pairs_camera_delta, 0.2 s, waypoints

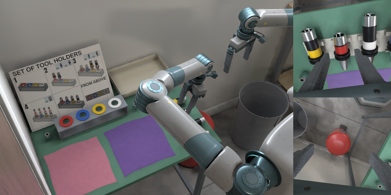R 419 -160 1646, -1 64 77, -77 49 -42, 128. L 175 42 1641, -23 70 67, 45 69 -57, 57. Base. Camera 1366, 1 -64 -77

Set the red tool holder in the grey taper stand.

R: position x=+0 y=+0 z=+0 | L: position x=+0 y=+3 z=+4 | base forward=+0 left=+0 turn_left=+0.0
